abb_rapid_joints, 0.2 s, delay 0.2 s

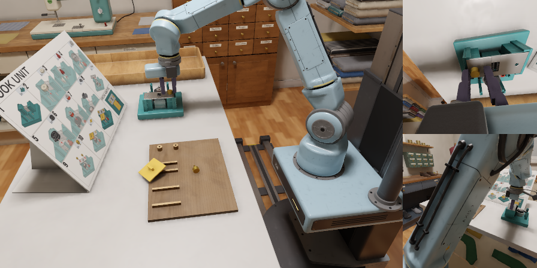R joints 44 25 36 93 -38 79 -120, 529 -158 87, 0 0 -100, 100 5 0, 24. Torso joints 326. Camera 533 727 542, -8 -81 -59, -99 12 -3
MoveAbsJ [43.9,24.9,35.7,93.5,-38.1,78.9,-119.7], vmax, fine, tool0;
g_MoveTo 23.7;
Set_torso [326.5];

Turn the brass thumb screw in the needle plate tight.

MoveAbsJ [44.0,24.9,36.0,93.5,-38.4,78.9,-121.7], vmax, fine, tool0;
g_MoveTo 7.7;
